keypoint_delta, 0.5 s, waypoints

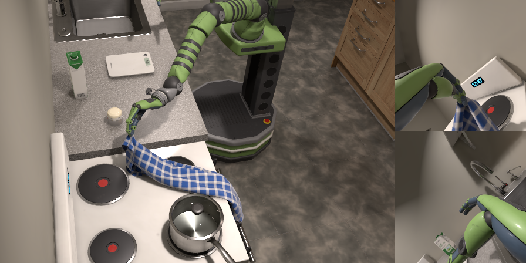R -185 1110 2013, -23 -2 -97, -95 -22 23, 118, tips 15 -28 141, 23 110 144, 6 110 144. L -165 1149 1105, -34 65 -67, 49 74 46, 0, tips 9 -44 144, 20 -33 140, 6 -56 145. Camera 2214, 5 71 70, 100 -7 0

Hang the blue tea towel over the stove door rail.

R500500500500500500500500500 L473561506506507506500502501t508469492i497510494m500514493
